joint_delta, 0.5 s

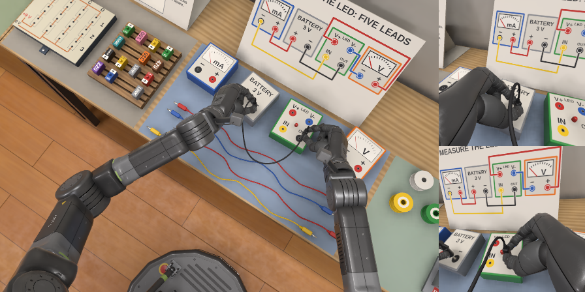R joints 67 9 -77 54 66 -28 60, 650 85 922, 0 71 -71, 100 0 0, 0, tips 15 36 123, 16 56 125, 6 45 62, -10 43 56, -22 42 51. L joints 28 30 -26 90 11 -52 83, 623 251 898, 48 -44 -76, -75 -65 -10, 0, tips 20 -36 124, 16 -56 125, 7 -45 63, -10 -43 56, -22 -41 51. Torso joints 340. Base. Camera 287 53 1873, 19 18 -96, 66 -75 -1

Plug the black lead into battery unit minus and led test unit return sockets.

R500500500500500500500501t505531485i506471485m500500500r500499500l501500500 L499500500500497502500500t501468485i506529484m500500500r500500500l501500500 B500500500
